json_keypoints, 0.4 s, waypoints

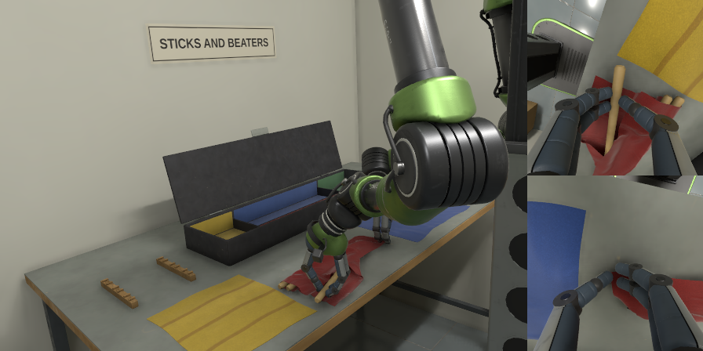R 314 -169 817, 0 0 -100, -27 96 1, 3, tips 0 -12 145, 12 9 147, -12 9 146. L 255 173 829, 9 -1 -100, 94 34 8, 8, tips 0 13 145, 12 -11 147, -12 -12 147. Base. Camera -289 822 1295, 72 -65 -24, -68 -73 -8
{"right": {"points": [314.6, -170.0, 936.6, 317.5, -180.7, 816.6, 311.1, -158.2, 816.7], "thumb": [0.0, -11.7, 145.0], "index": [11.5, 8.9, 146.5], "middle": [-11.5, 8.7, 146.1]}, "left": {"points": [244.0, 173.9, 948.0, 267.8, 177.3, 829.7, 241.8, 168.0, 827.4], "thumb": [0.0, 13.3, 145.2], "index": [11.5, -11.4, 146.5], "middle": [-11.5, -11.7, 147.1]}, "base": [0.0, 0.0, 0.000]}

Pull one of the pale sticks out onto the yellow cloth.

{"right": {"points": [314.7, -170.1, 936.1, 317.7, -181.1, 816.1, 311.1, -157.8, 816.2], "thumb": [0.0, -11.6, 144.8], "index": [11.5, 8.8, 146.4], "middle": [-11.5, 9.0, 146.2]}, "left": {"points": [250.4, 190.7, 948.0, 270.8, 192.1, 829.3, 251.8, 186.0, 827.7], "thumb": [0.0, -0.5, 139.3], "index": [11.5, -0.6, 142.2], "middle": [-11.5, 0.9, 142.0]}, "base": [0.4, 0.1, 0.000]}
